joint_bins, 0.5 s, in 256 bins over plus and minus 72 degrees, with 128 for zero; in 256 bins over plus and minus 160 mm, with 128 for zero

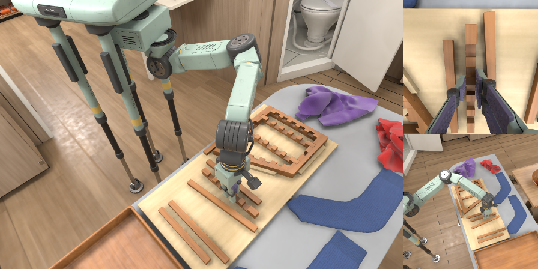R joints 0 109 94 82 71 89 -58, 655 -391 50, 0 0 -100, -39 -92 0, 17. Torso joints 578. Camera 783 -760 735, -33 59 -74, 91 41 -9

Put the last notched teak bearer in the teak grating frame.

103 133 120 138 124 132 140 0 128
